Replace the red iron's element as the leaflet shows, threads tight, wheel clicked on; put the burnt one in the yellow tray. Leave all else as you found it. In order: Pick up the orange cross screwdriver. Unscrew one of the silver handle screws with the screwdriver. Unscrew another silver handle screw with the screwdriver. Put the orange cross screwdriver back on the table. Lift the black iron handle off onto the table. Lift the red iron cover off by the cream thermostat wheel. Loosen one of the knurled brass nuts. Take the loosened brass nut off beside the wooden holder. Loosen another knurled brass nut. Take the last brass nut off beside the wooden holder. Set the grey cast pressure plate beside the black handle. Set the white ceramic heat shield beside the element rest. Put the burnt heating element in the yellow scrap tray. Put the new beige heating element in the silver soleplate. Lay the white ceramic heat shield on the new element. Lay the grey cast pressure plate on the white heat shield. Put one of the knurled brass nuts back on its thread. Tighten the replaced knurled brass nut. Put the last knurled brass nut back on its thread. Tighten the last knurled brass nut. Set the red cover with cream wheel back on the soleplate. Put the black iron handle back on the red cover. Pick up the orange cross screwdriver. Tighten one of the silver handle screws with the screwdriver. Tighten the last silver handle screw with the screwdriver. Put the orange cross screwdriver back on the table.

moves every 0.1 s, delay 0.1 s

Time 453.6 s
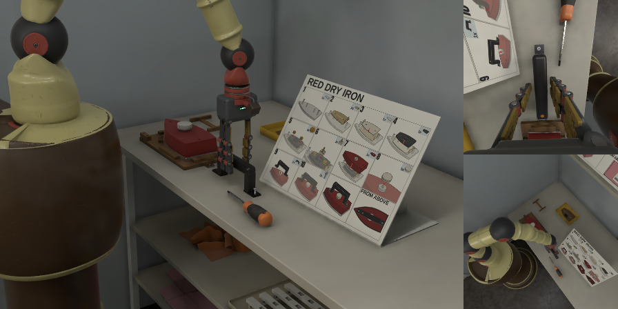C522 R505662640500600500415500447044e452501634

hold
hold
R499498500500500500460
R499499500500500500460
R499499500500500500460
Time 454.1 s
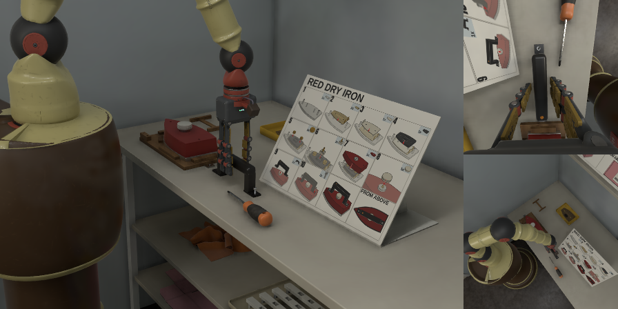C522 R504663640500600500415500447044e453502634

hold
hold
R499498500500500500460
hold
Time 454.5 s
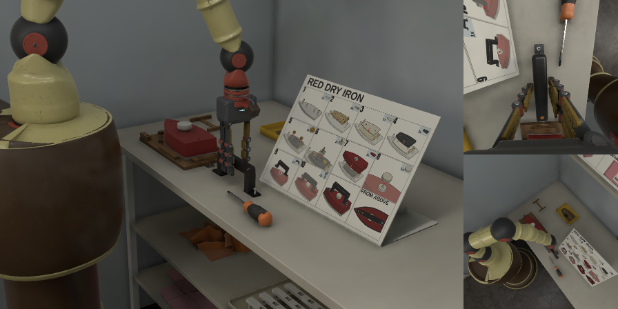C522 R505663640500600500415500447033e453502634

hold
hold
hold
hold
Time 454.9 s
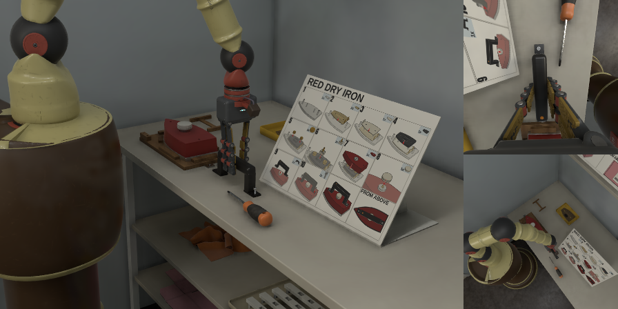C522 R505663640500600500415500447027e453502634

hold
R498498500
R497498499
R497498499
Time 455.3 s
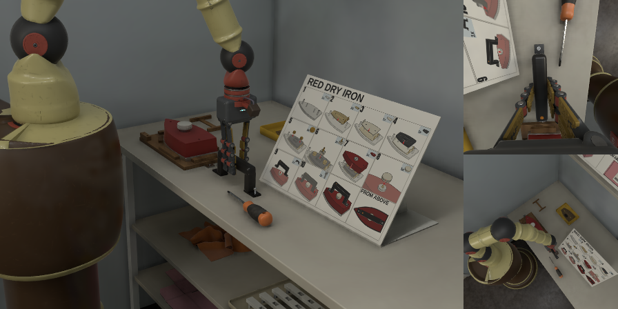C522 R505663640500600500415500447026e453502634

hold
hold
R499497500
R499496500
R499494500
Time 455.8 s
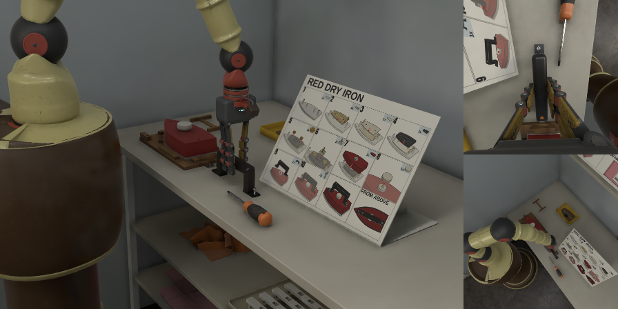C522 R504663640500600500415500447026e453502634

R499491500
R499489500
R499488500
R499488500
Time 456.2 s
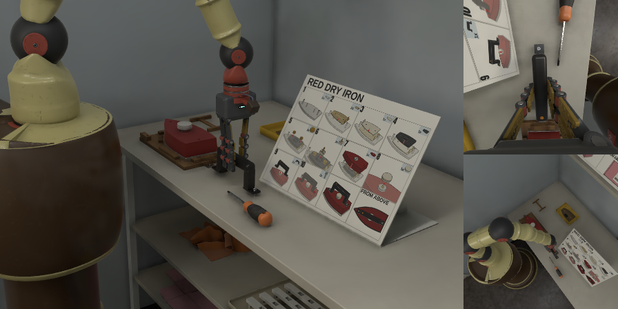C522 R504660640500600500415500447026e451500634

R499486501
R497482503
R492471511
R484462521
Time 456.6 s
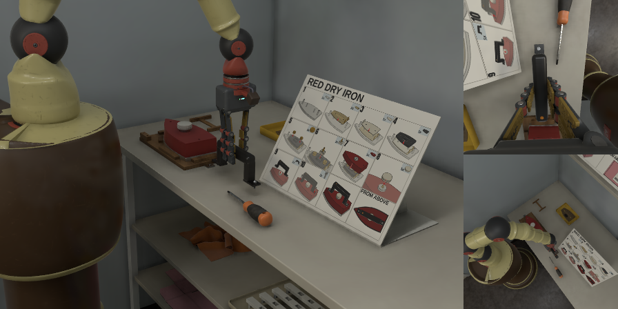C522 R504654641500600500415500447026e447497634

R477461533
R472465541
R469472547501501501500
R467478550
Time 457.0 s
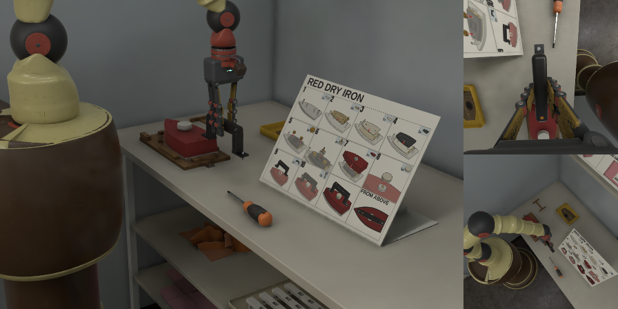C522 R495639654501600499415500447026e432487638

R465486552
R464491554
R464496555502501501500
R465500553
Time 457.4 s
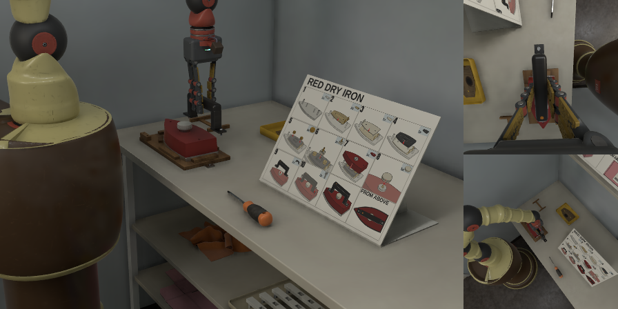C522 R481633676501600499415500448026e421483644

R470507543
R478513531
R488517516
R496518505
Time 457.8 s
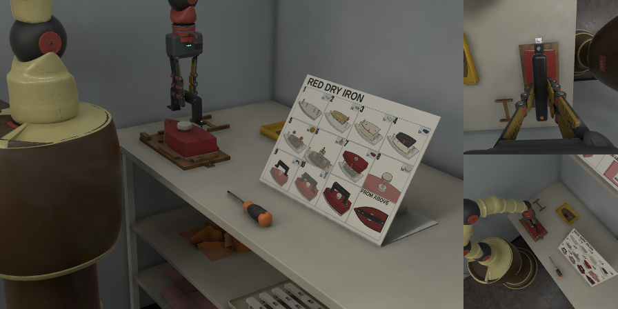C522 R469636695501600499414500448026e419485652

R500513499
R500507499
hold
R499500499
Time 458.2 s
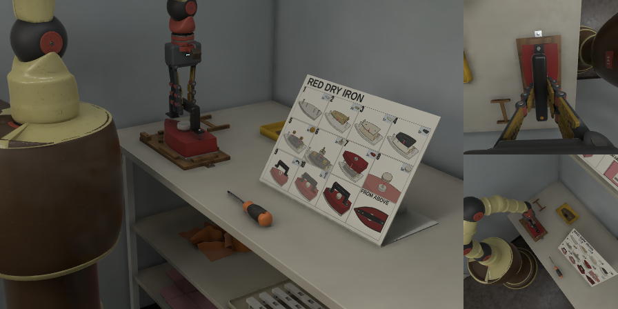C522 R468642697500600500414500448026e422488655

hold
hold
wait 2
R500498498
R500498497
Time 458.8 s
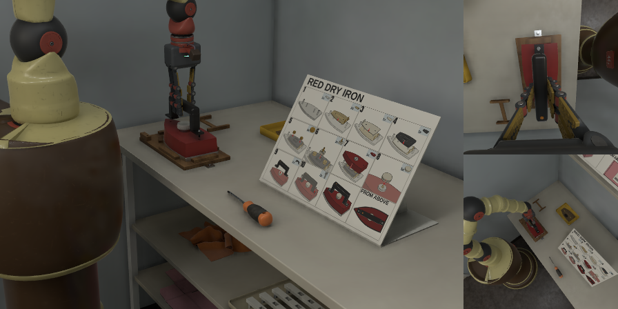C522 R468643697500600500414500448026e422488656

hold
hold
hold
R500499499
R500500498
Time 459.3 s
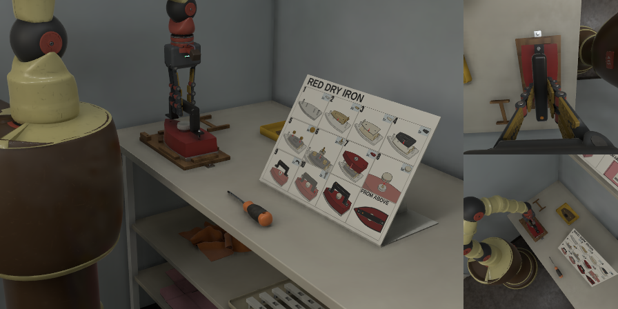C522 R468643696500600500414500448026e422488656

R500502498
R500503499
R500504499
R500504499
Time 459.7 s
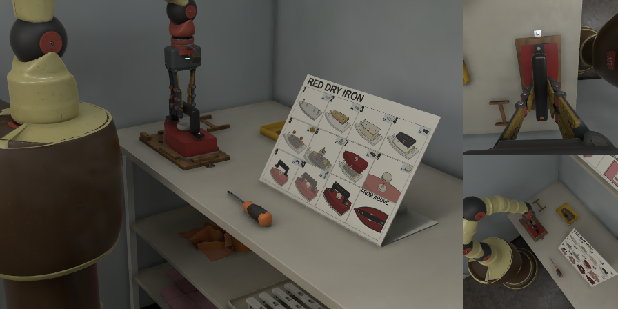C522 R468644696500600500414500448026e423489656

R500503498
R500502499
R499500499
R498498500500499500500
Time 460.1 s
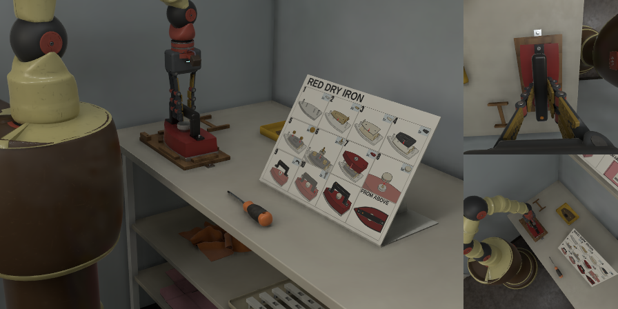C522 R468647696500600500414500448026e424490657

hold
R499498499500499500500
R500499497
R501499496
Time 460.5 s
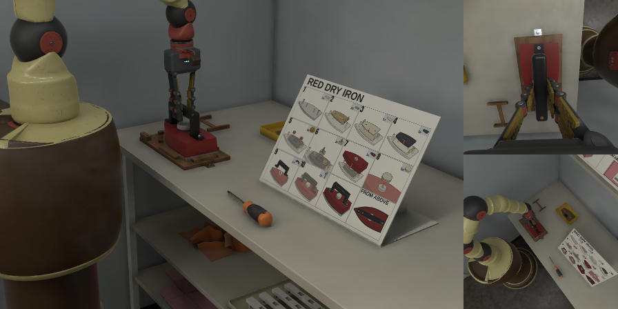C522 R468646696500600500415500447026e424490657

hold
hold
R501498498500501500500
R502498499500503500500
hold
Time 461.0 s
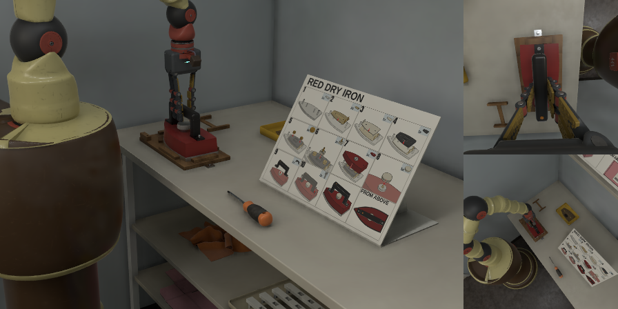C522 R468647696500600500415500448026e424490657

hold
R501498500
R500498502
hold
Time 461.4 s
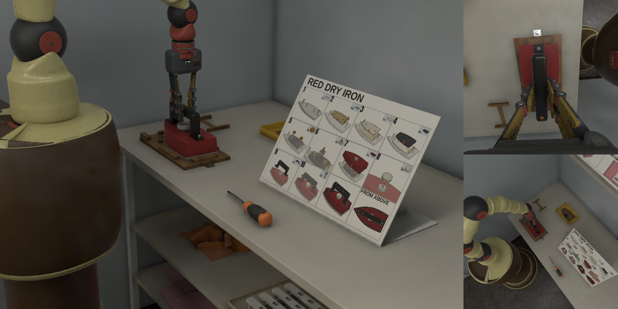C522 R468647696500600500414500449026e425490658

hold
R500498499
R500498498500499500500
hold
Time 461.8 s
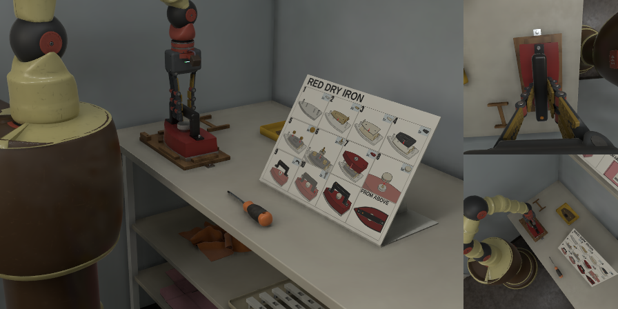C522 R468647697500600500414500449026e425490658

R500499498
hold
hold
R500499498501500500517
hold
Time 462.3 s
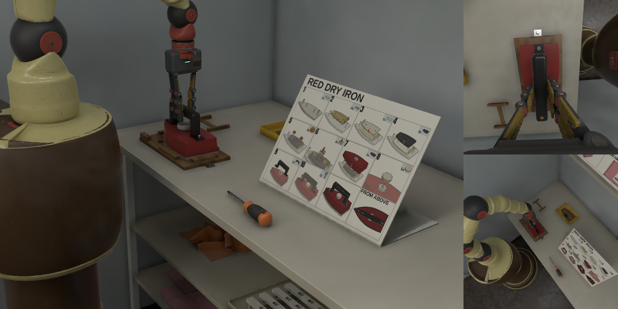C522 R468647696500600499414499448026e425490658

R500499499
R499499499500500500500
hold
hold
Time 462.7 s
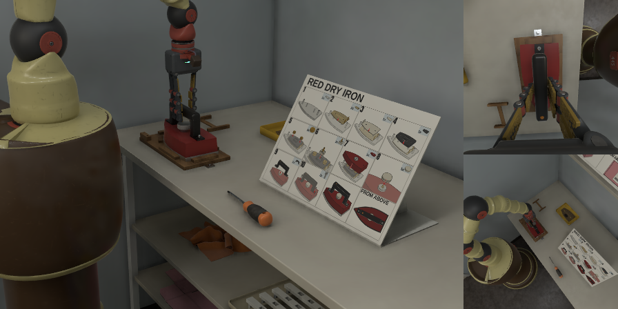C522 R468647696500600500414500448035e425490658

hold
hold
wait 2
R500492499
R500484498
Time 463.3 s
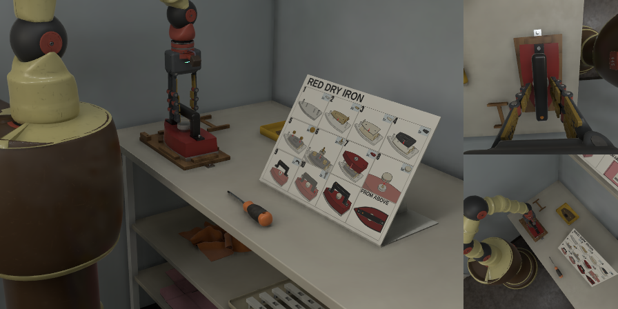C522 R468647696500600500414500448044e425490658

R501473496
R503467491500501500504
R509471478
R516480465
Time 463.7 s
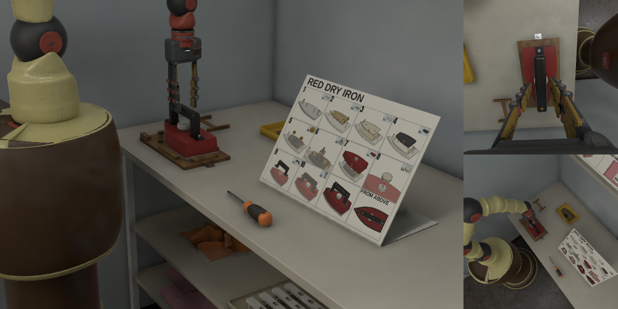C522 R469637695500600500414500449044e419485652

R521491454500501500500
R525499447
R526505444499501500500
R525510443
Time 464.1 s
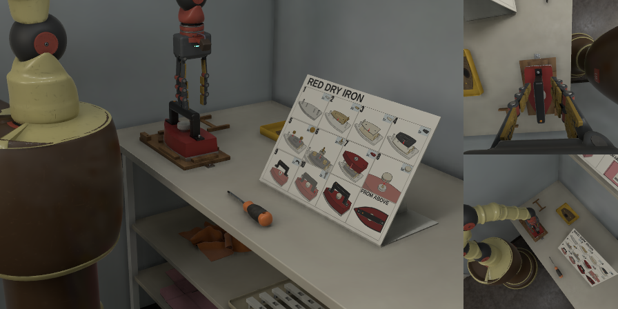C522 R477632677500600501414501450048e418482643

R524514444498502500500
R524516444
R524517444498501499500
R524517444499501499500
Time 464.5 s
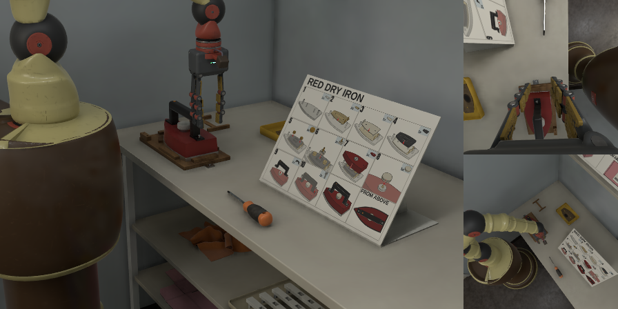C522 R488638653499600501412500452048e427485636

R524517445499502499500
R524517445
R524517445498501499500
R524517445498501499500
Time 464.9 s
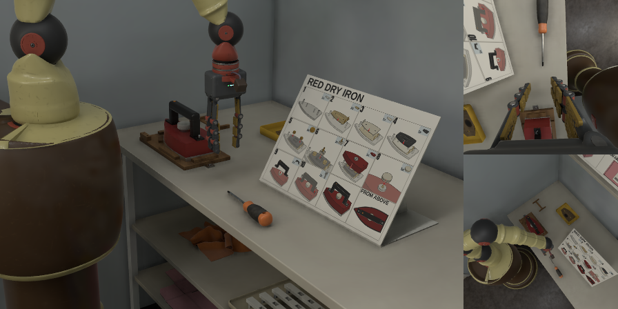C522 R499646630499600502412500453048e439490628

R524517445
R523517445498501499500
R522516448498502499500
R520514453
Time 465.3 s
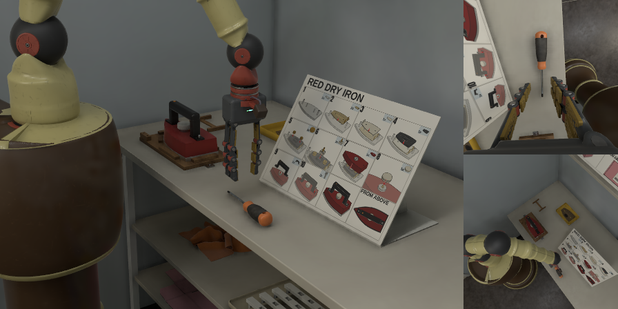C522 R510653606499600501411500455048e450498616

R514509465
R508505479
R503502491
hold
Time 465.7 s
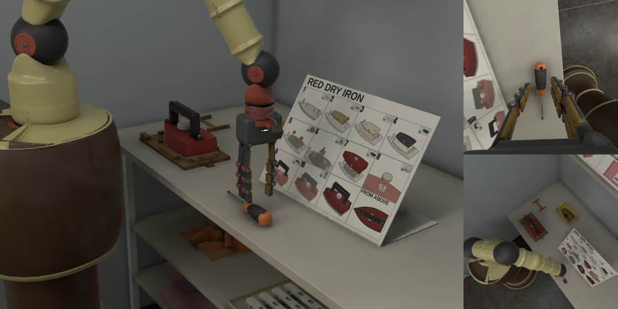C522 R516658591500600501410500456048e456504608

hold
hold
hold
hold
hold
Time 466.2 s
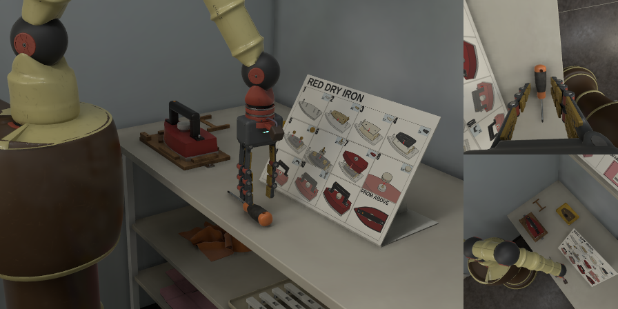C522 R517659590500600500410500456048e457505608

R498498501
hold
hold
hold
R499506500
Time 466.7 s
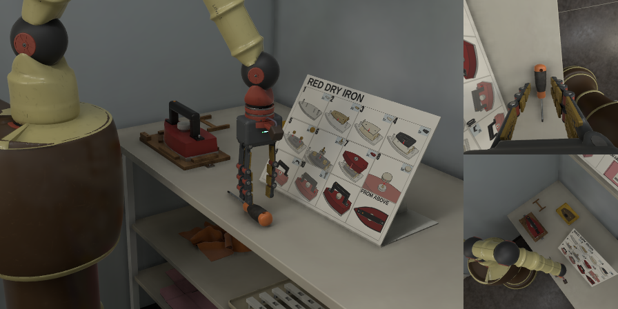C522 R517659590500600500410500456048e456505608

R499514500
R499522500
R499524500
R498520500
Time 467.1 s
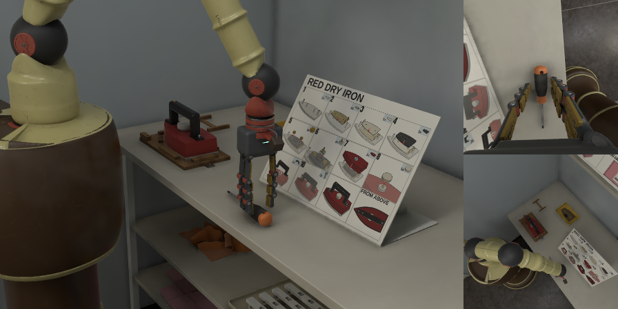C522 R517666590500600500410500456048e460508607

R498511500
R498503500
hold
hold
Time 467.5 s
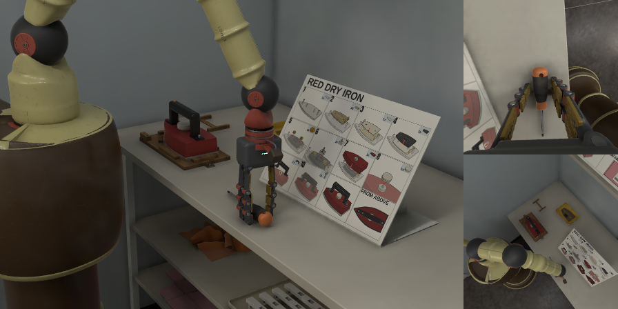C522 R516671590500600500410500456048e463512606

R499499500500500500460
R499499500500500500460
R499498500500500500460
hold
hold
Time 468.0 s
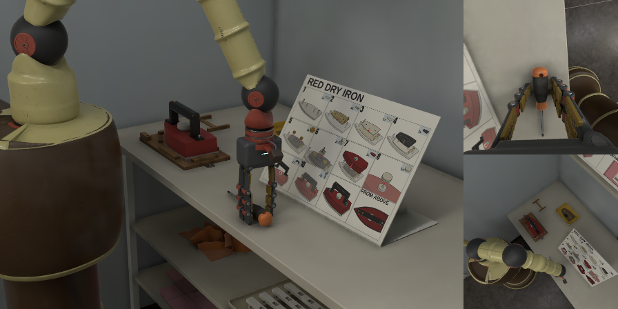C522 R516671590500600500410500456046e463513606

R499498500500500500460
R499498500500500500464
hold
hold
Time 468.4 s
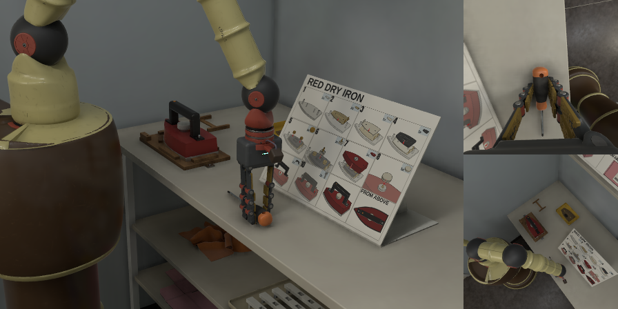C522 R517671590500600500410499456032e463513606

hold
hold
hold
R498492501
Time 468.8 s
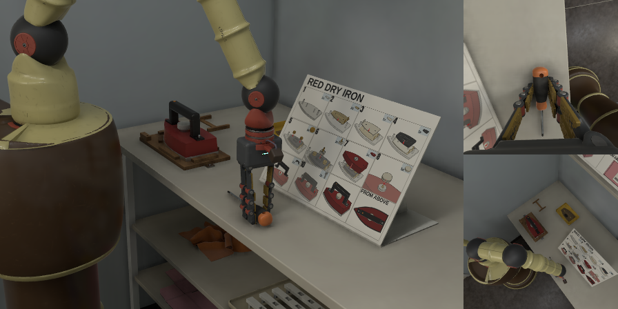C522 R517671590500600500410499456032e463513606

R497484503500500499500
R494476511497499498500
R489471522493499497500
R483474535489498495500
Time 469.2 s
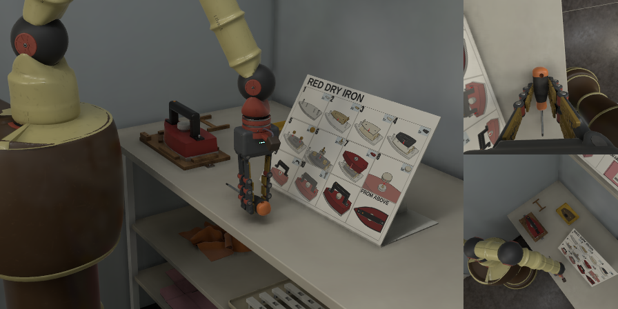C522 R514663595503600494411500455032e456505612

R478479544487497493500
R477483547486497492500
R477482547486497492500
R476482548487497492500
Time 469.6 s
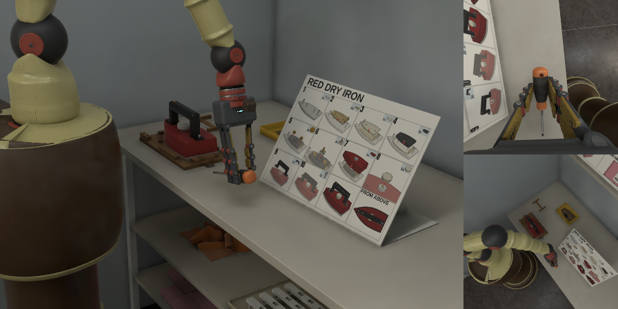C522 R506656612513596476413500451032e444500626

R476482550487497492500
R479486544488497492500
R483491535491498494500
R488498523495499497500
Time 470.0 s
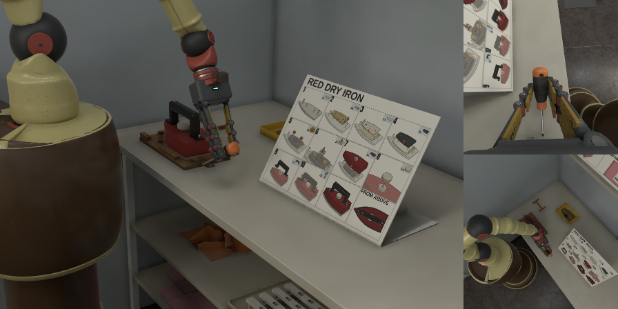C522 R497649632527587458416500446032e427500640

R493503511
R496505504
R497503502
R498501501
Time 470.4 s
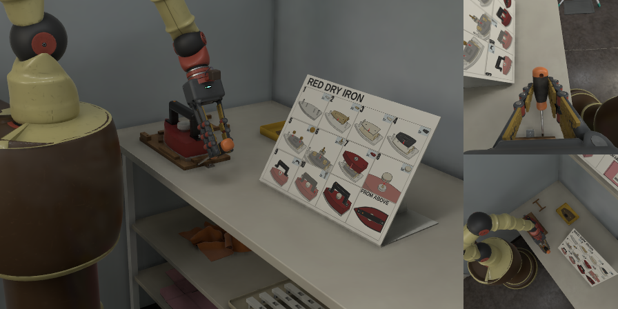C522 R494651638528585456416500446032e425502644

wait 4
R499498499500500500506
hold
R499497500501500500500
R497493503503500502500
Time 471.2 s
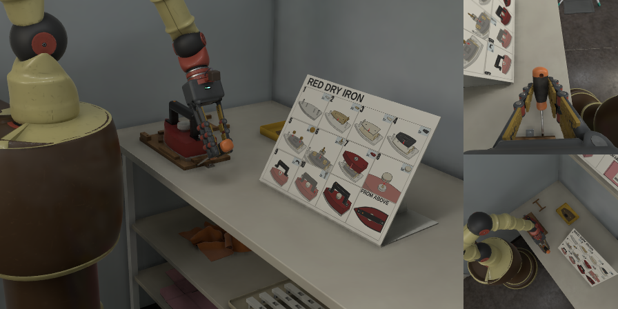C522 R494651638528585456416500446032e425502644

R494488507505500503500
R492484511508500505500e490485493
R490481513509500506500e488484491
R489480515510500507500
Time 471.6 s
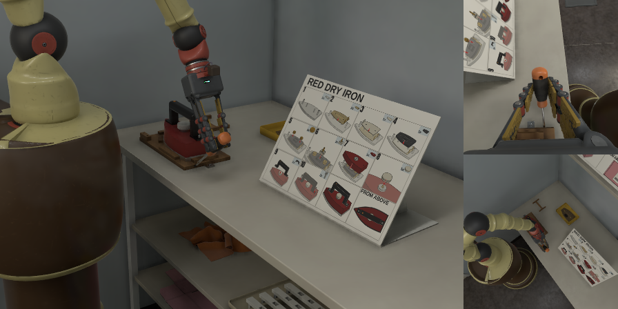C522 R492647641525589462416500446032e422498642

R488483516510500507500
R488485517510500507500
R488486518510500507500
R487487519510500507500
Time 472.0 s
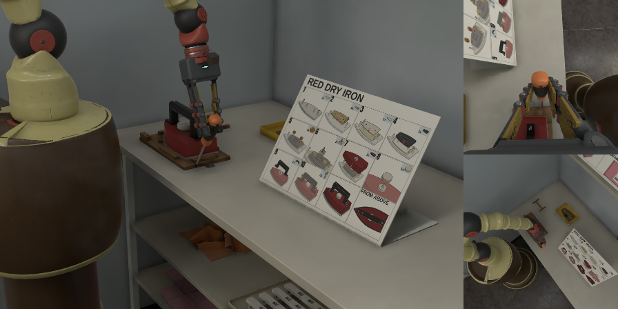C522 R488640648517595475416500446031e418490639

R486489519510500507500
R486491520511500507500
R486493520511500507500
R487495519510500506500
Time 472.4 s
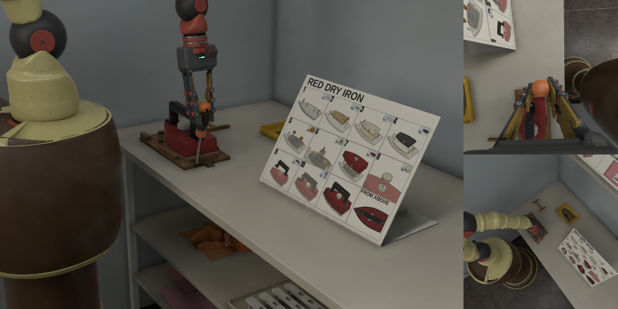C522 R482635657508599488416500446031e415486638

R488497516508500506500
R492498509506500504500
R497500503503500502490
R499501499
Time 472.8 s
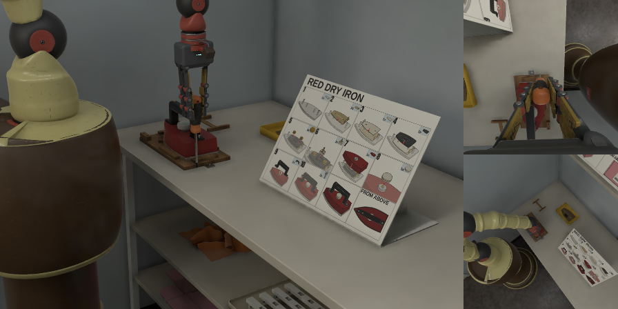C522 R478634664501600499416500446031e415485638

R500501499
R499501499
R499501499
hold
